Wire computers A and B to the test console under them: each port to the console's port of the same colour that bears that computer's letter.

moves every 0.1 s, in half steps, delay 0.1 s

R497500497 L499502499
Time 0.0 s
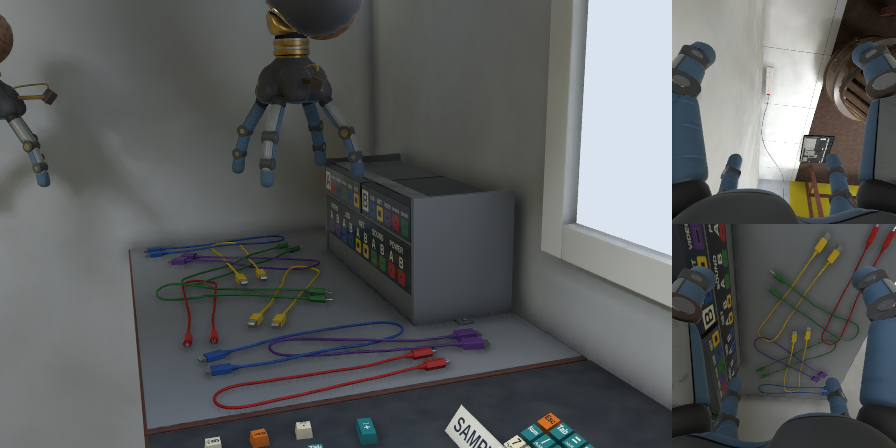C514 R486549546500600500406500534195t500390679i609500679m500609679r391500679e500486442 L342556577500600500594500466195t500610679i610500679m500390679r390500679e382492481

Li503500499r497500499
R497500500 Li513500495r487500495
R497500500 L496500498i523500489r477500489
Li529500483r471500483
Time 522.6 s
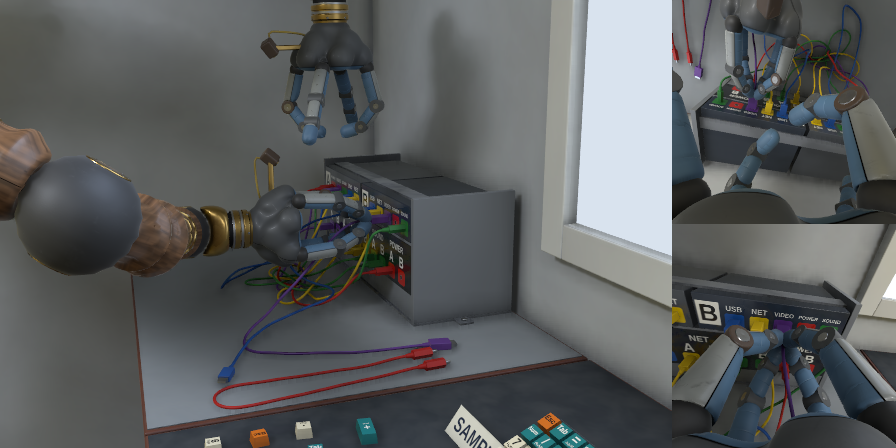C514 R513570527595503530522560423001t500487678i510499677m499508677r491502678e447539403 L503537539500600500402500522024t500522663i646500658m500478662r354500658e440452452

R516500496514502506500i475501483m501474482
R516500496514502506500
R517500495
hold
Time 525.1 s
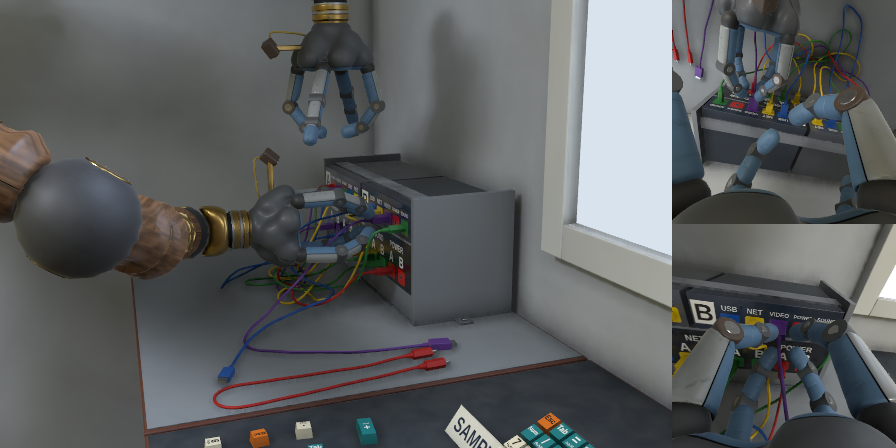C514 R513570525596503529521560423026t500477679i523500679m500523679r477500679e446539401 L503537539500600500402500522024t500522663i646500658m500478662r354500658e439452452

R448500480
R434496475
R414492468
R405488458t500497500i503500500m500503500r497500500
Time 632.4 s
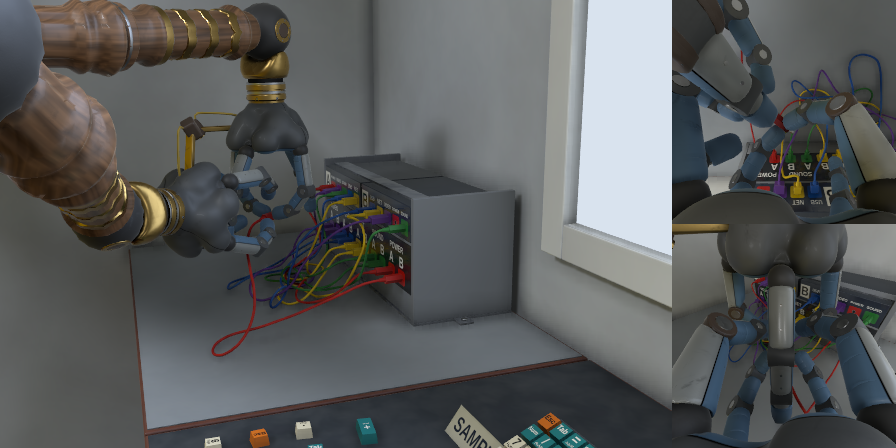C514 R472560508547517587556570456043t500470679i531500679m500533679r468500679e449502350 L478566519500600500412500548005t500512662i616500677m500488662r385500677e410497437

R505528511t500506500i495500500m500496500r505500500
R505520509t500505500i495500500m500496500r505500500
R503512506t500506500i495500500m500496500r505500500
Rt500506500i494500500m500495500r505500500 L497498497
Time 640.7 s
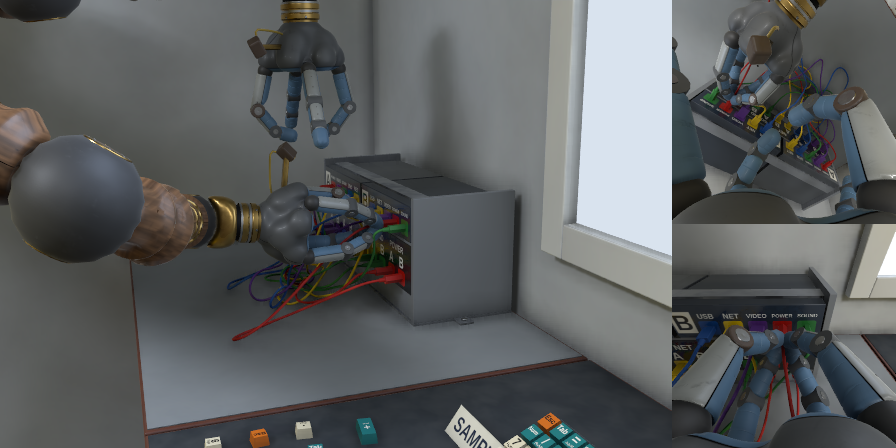C514 R517570518595512530513571430000t500488677i509501678m499508679r491501678e451534394 L492537529500600500402500478022t500521663i644500659m500479662r354500657e424481448

L485480551500528500500t500513501m500486502
L479472567500540500500t500513506m500483509e543476548
L473462587501550499500t500517516m500483516
L470456598500554500500t500518514m500482513
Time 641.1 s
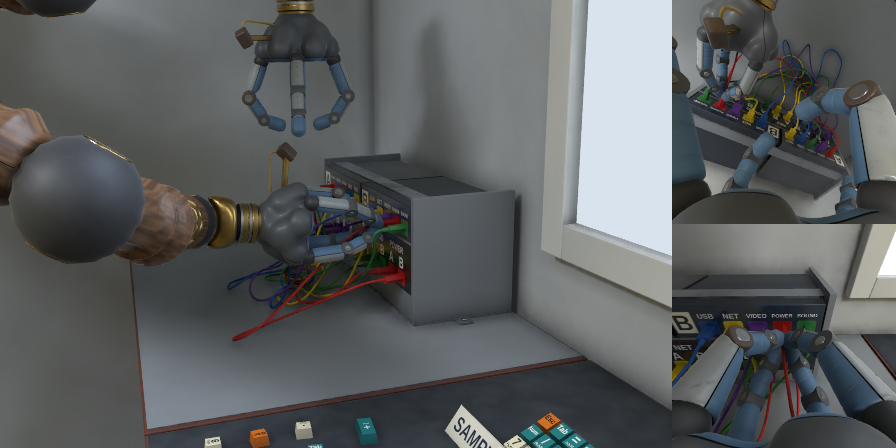C514 R517570518595512530513571430000t500488677i509501678m499508679r491501678e451534394 L489532540500600500400500499048t500534665i644500659m500466666r354500657e429478453

R524500496 L470460593501550501500t500518508m500482507e554466576
R517500492 L476468579501544501500t500514502m500486502
R510500490 L482474553501534501500
R503500489t500518489m501471479r527499481 L488482534503522500500
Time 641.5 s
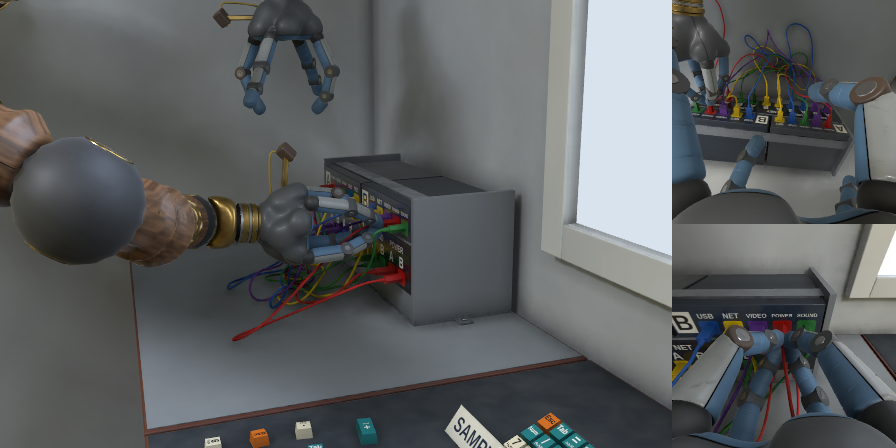C514 R517570518595512530513571430000t500488677i509501678m499508679r491501678e451535394 L483523560500600500407500536091t500556679i644500659m500445679r354500657e437471464

R502500490t500512493i482499487m501481486r518499487 L491492514503510500500
R502500493t500499498i499499496m501499495r501499496 L494496500
R502500493t500491501i512499501m501513500r489499501
R499500493t500489502i514499502m501515501r487498502
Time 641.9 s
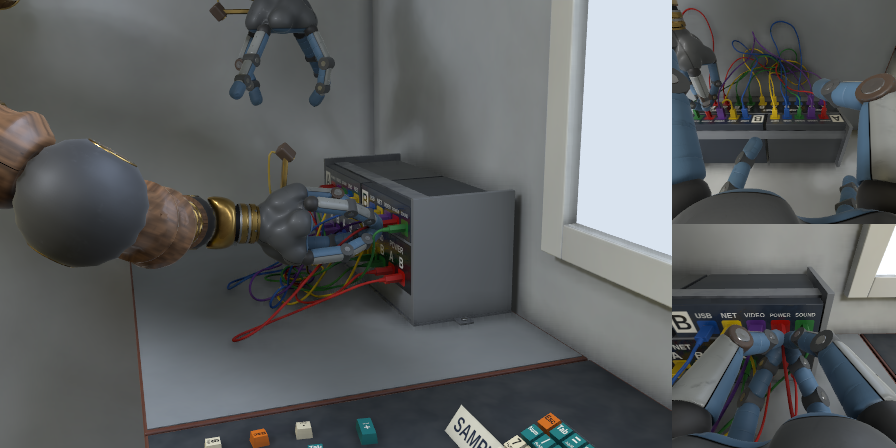C514 R517570518595512530513571430002t500488677i509501677m499509678r490501677e451535393 L481521565500600500411500546099t500559679i644500659m500441679r354500657e439470467

R494500494t500490503i514499503m501517503r487499503
R492502494t500497501i506500501m500513502r494500501
R480502491m500510502r499500500
R466502488
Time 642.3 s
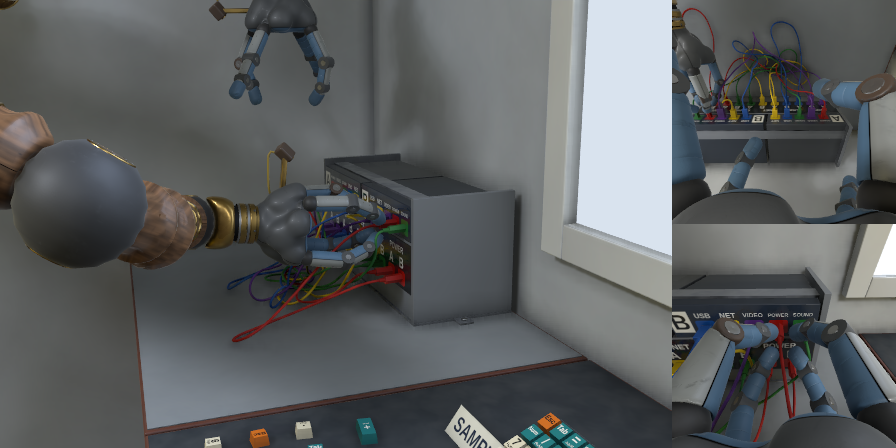C514 R516569517595512529513570430027t500476679i523500679m500522678r476500679e451535393 L481521565500600501411500545099t500559679i644500659m500441679r354500657e439470467

R452500482
R437496477m500501501
R420492471m500497500
R406488471t500497500i503500500m500498500r497500500
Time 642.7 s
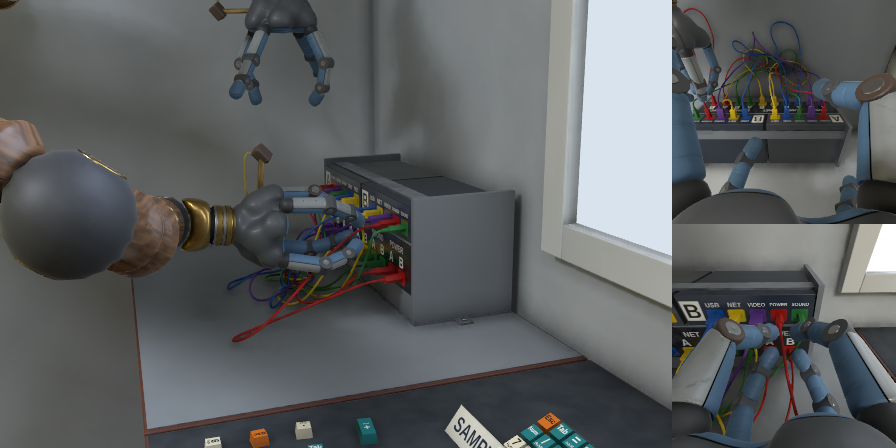C514 R506569514595512530513570430032t500477679i523500679m500529679r477500679e449537389 L481521565500600501411500545099t500559679i644500659m500441679r354500657e439470467

R394482491500496497500t500491500i509500500m500504499r491500500
R391476513500490497500t500486500i514500500m500511500r486500500
R397470540500486497500t500484500i517500500m500515500r483500500
R405468560502482496500t500483500i518500500m500518500r482500500
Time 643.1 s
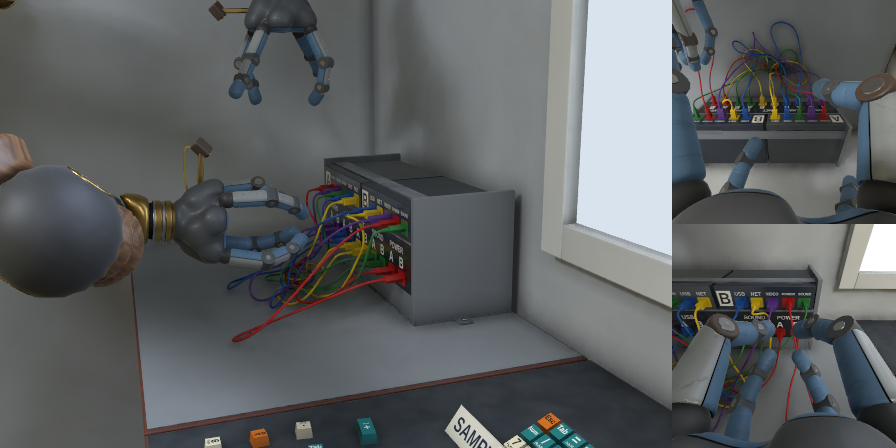C514 R484565512594511533516570431043t500469679i530500679m500531679r470500679e447539388 L481521565500600501411500545099t500559679i644500659m500441679r354500657e439470467

R418468562502482496500t500487500i514500500m500514500r486500500
R432472554501484499500r491500500
R450480537501488499500
R467488523501490499500
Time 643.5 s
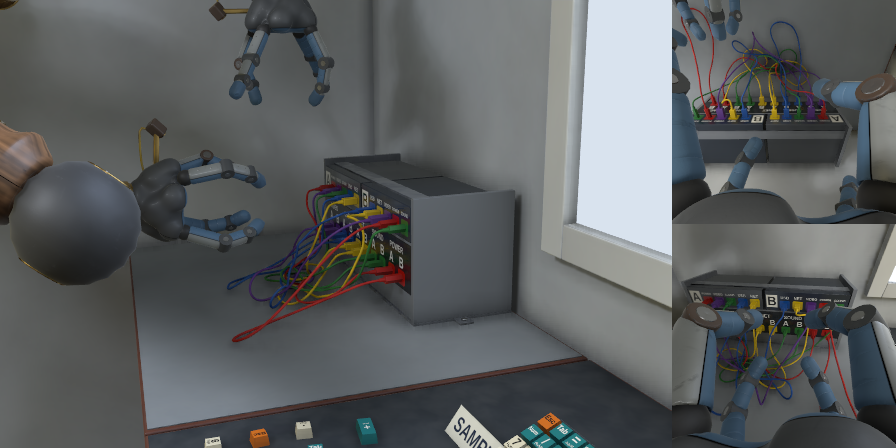C514 R467558525589510545526570434078t500451679i548500679m500548679r452500679e448540398 L481521565500600501411500545099t500559679i644500659m500441679r354500657e439470467

R483494511501494499500
hold
hold
hold
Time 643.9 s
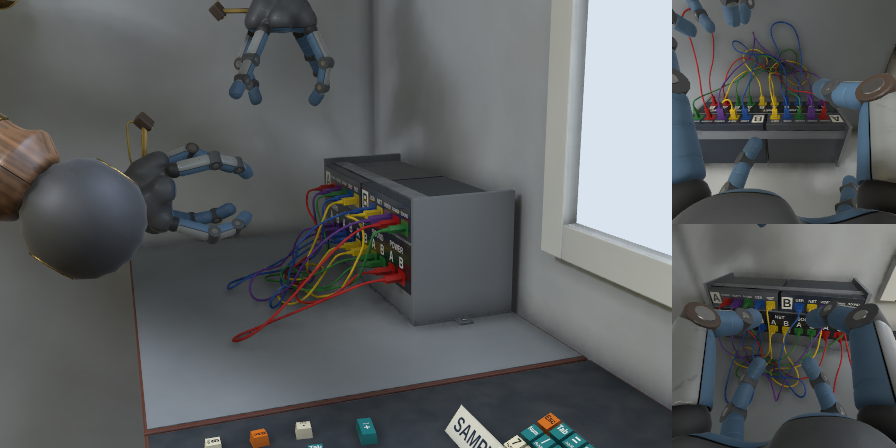C514 R462557529587509549529570435080t500450679i549500679m500550679r450500679e448540401 L481521565500600501411500545099t500559679i644500659m500441679r354500657e439470467

R496498482t500495500i505500500m500505500r495500500 L483498502t500505500m500494500
R495494463t500489500i511500500m500511500r489500500 L464496509t500511500m500489500e511468523
R494490442t500485500i516500500m500515500r485500500 L443492513t500515500m500484500e508448523
R492486422t500483500i518500500m500517500r483500500 L427488517t500515500m500484500e511464526
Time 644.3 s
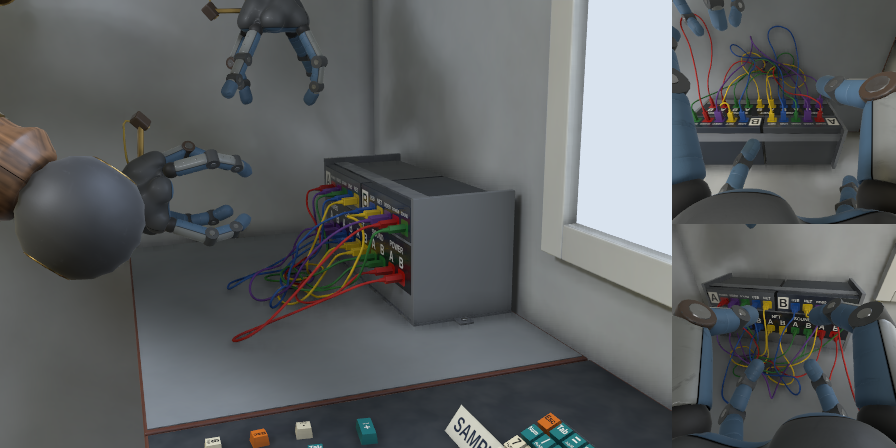C514 R462556524587509549529570435095t500442679i556500679m500557679r443500679e449539397 L476520567500600500411500545114t500567679i644500659m500434679r354500657e439467467

R491482404t500483500i518500500m500518500r482500500 L418488521e515482530
R492480394t500486500i515500500m500516500r484500500 L416488522e518486533
R492482399r490500500 L417488524
R492484414 L416488525
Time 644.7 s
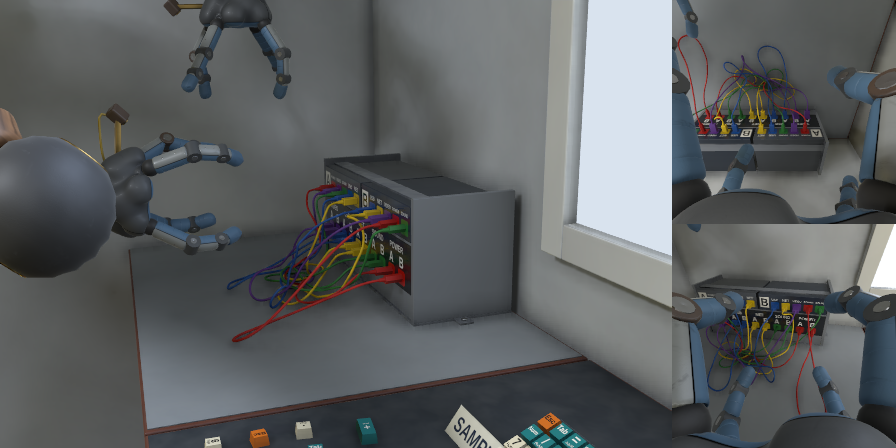C514 R460551503587509549529571436135t500422679i577500679m500577679r423500679e449533379 L459518572501600500411501546139t500579679i644500659m500421679r354500657e437461466

R496490435 L417488524
R498494458e496494482 L422490522
R498498477 L439492517
R499500490 L457494510
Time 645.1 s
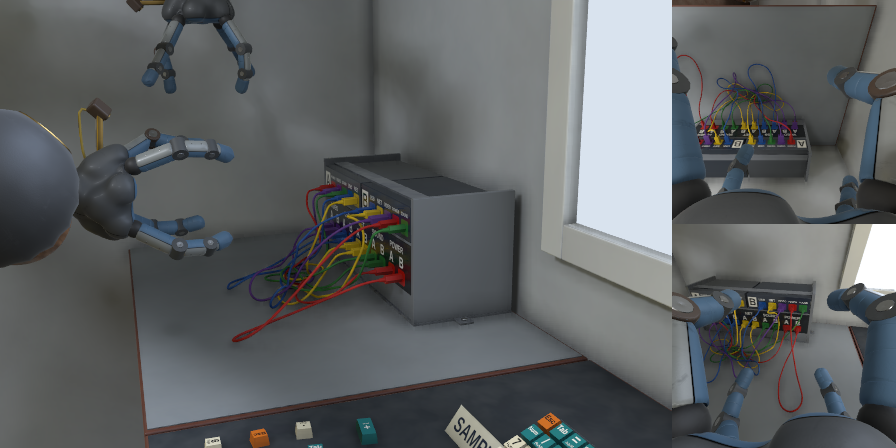C514 R459549492587509549529571435140t500421679i579500679m500580679r421500679e447526365 L442515578501600500411501545139t500579679i644500659m500421679r354500657e439458470

L477496502
L493498498
hold
hold
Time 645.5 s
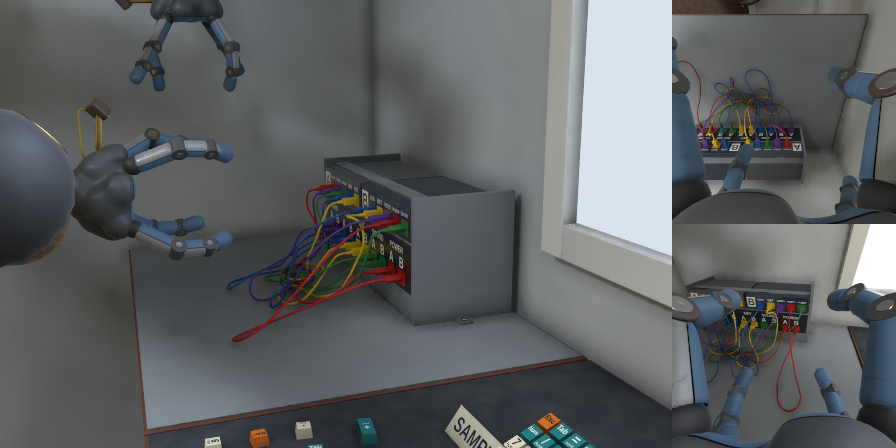C514 R459549491587509549529570435140t500421679i579500679m500580679r421500679e447526364 L438515579500600501411500545139t500579679i644500659m500421679r354500657e440457471

L497500497500500500500
hold
hold
hold
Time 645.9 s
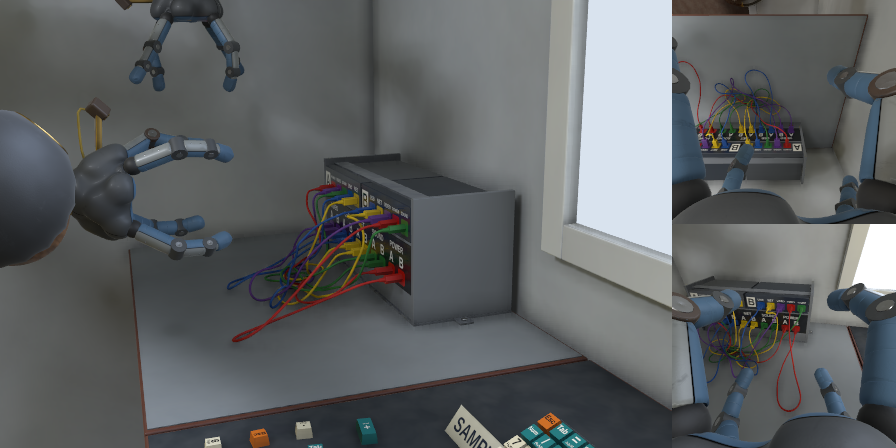C514 R459549491587509549529570435140t500421679i579500679m500580679r421500679e447526364 L438515579500600500411500545139t500579679i644500659m500421679r354500657e440457471

hold
hold
hold
hold
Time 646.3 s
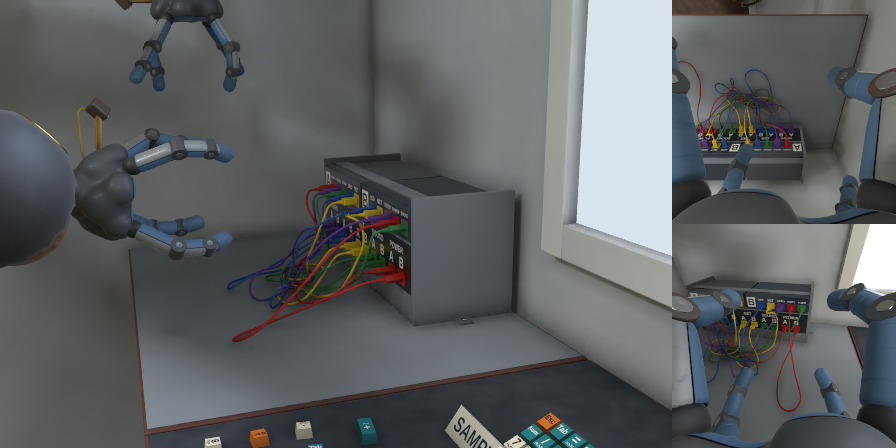C514 R459549491587509549529570435140t500421679i579500679m500580679r421500679e447526364 L438515579500600500411500545139t500579679i644500659m500421679r354500657e440457471

hold
hold
hold
hold
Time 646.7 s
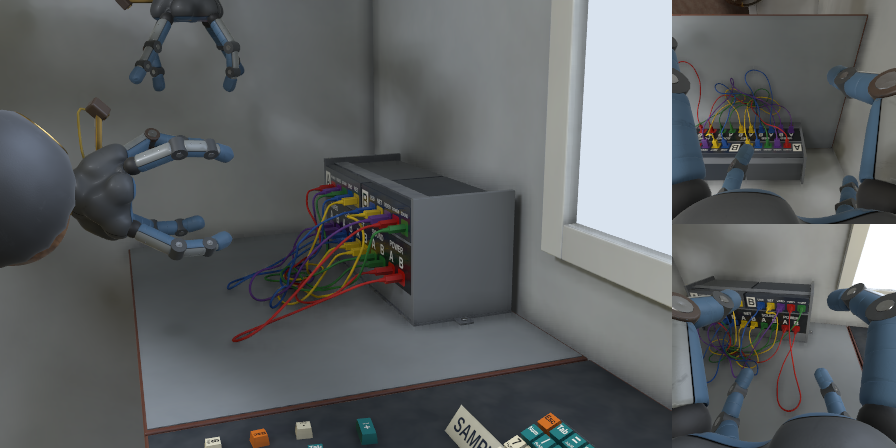C514 R459549491587509549529570435140t500421679i579500679m500580679r421500679e447526364 L438515579500600500411500545139t500579679i644500659m500421679r354500657e440457471

done
